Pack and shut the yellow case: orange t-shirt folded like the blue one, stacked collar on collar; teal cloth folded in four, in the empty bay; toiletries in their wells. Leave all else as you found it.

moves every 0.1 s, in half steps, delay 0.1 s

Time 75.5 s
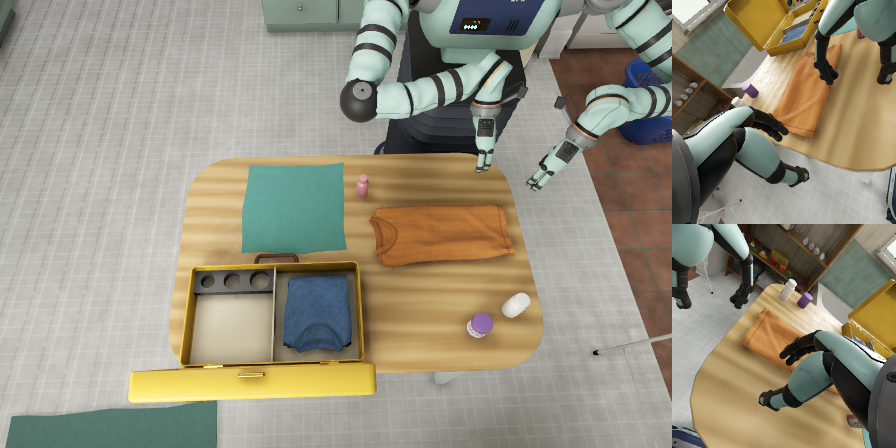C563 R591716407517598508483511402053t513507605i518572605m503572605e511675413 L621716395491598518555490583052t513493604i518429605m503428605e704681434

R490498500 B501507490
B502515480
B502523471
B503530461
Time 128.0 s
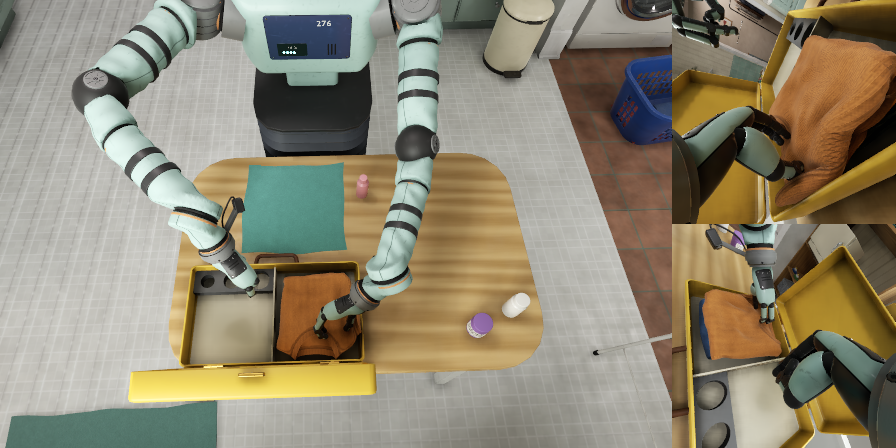C563 R457707322495600507564509423000t518537568i515540604m505536562e395647390 L501734306498593465597511521035t512484604i518437605m503436605e544687394

hold
hold
Lt504503501
hold
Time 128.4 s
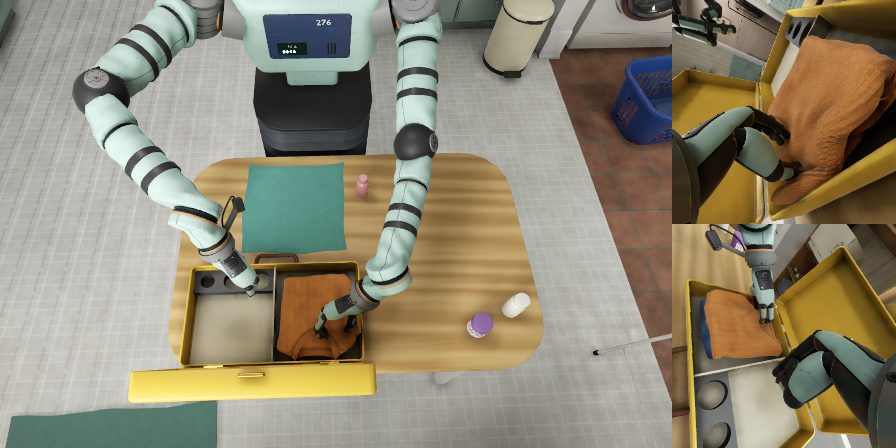C563 R457707322495600507563509423000t518537568i515540604m505536562e395647390 L501735306498593464597510521034t510483604i518437605m503436605e543686393

Lt505503502
Lt506503502
Lt507504502
hold
Lt508504501
Lt509504501
Lt510504500
L501506506502498497500
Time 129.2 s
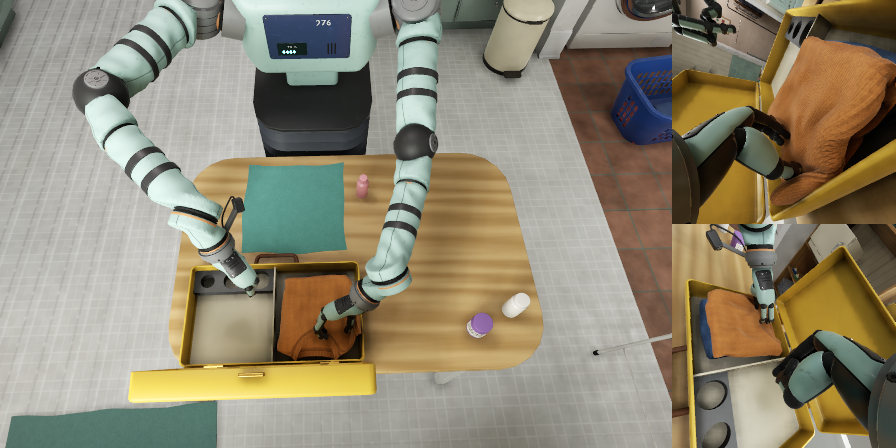C563 R457707322495600507564509423000t518537568i515540604m505536562e395647390 L501735305498593464597510521035t509484605i518437605m503436605e543686393

L499500504504496491500t510501500i500501500
L499496504504496491500t505495500i500504500m500502500
Lt503483497i500510498m500505499
L500498507t503470491i499518495m501510497
